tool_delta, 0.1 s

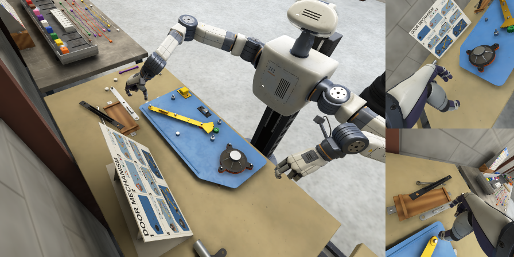R -228 711 776, 1 100 0, -97 1 26, 49, tips 15 3 125, 15 90 125, 7 44 74, -10 40 66, -22 39 60. L 381 665 363, 0 100 0, 97 0 23, 60, tips 15 -9 125, 24 -85 125, 6 -84 125, -10 -40 66, -22 -39 59. Base. Camera 826, 5 77 63, 100 -6 0

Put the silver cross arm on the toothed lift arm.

R502526500500500535499t500500500i500500500m500500500r500500499l500500499 L500500500500500500499t500500500i500500500r500500500l500500500 B500500500
